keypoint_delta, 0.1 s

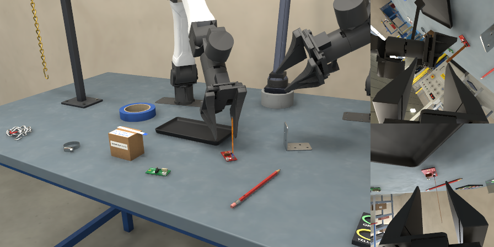R 74 349 833, 13 70 -70, 98 -1 18, 44. L 219 234 867, -90 43 10, 23 65 -73, 50. Camera 1243, -2 36 93, 100 6 0

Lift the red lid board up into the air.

R500517490502500501501500503
